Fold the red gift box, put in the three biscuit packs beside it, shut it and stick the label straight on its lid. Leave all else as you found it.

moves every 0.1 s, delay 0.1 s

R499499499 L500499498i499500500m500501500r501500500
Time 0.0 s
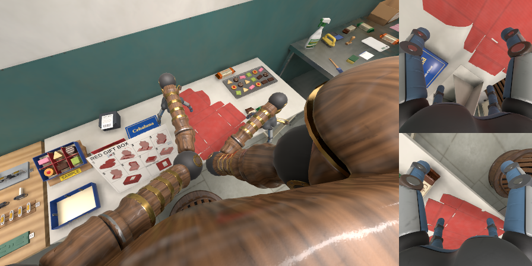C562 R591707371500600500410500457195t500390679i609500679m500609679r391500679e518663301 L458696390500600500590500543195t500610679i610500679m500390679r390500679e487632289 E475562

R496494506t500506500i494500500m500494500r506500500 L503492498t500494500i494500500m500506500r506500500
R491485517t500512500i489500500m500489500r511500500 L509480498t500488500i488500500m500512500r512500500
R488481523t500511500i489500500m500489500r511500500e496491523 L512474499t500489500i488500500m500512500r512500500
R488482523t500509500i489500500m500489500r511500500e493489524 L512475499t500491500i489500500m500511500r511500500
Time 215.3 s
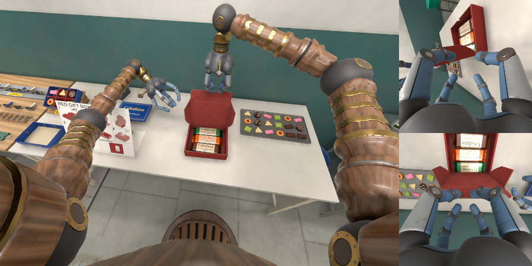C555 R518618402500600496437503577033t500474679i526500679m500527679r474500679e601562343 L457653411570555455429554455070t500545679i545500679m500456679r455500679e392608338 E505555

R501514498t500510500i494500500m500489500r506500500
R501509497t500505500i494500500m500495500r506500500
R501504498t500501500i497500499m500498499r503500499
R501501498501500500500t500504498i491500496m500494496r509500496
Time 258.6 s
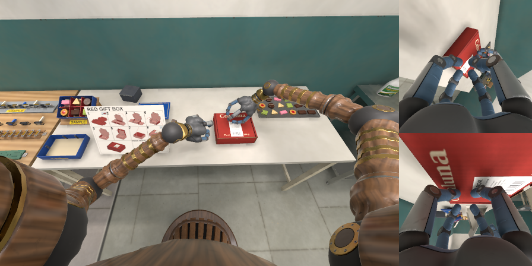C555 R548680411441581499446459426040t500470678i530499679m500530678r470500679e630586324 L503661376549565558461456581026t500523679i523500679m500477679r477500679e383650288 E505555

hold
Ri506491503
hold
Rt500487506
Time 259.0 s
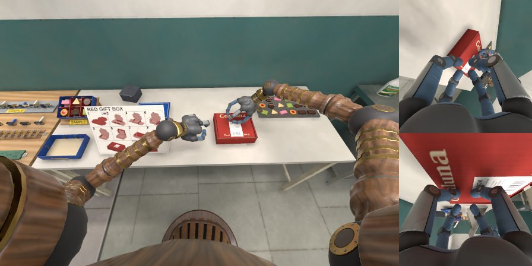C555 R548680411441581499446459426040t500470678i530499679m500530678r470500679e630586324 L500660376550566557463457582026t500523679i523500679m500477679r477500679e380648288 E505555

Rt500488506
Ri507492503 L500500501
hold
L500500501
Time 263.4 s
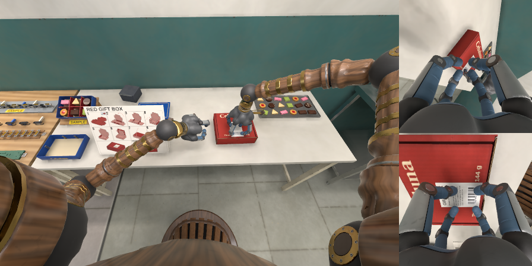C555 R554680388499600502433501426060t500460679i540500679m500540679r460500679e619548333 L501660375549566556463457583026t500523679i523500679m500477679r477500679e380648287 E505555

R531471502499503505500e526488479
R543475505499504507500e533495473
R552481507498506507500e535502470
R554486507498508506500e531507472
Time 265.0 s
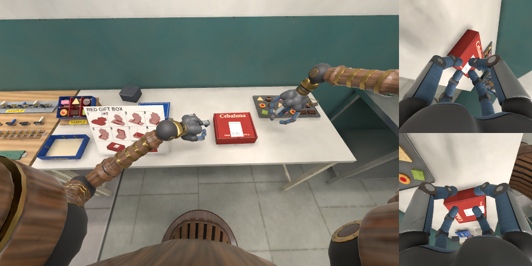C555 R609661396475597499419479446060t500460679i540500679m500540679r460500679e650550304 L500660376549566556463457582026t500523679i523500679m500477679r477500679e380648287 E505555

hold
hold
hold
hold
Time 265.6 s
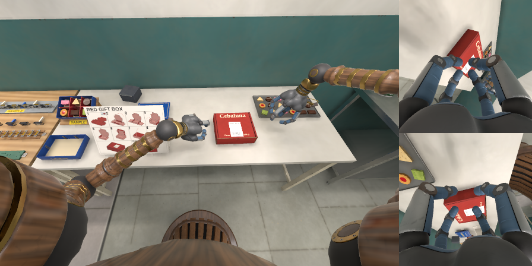C555 R609661396476597499419479446060t500460679i540500679m500540679r460500679e650550304 L500660376549566556463457582026t500523679i523500679m500477679r477500679e380648287 E505555

done
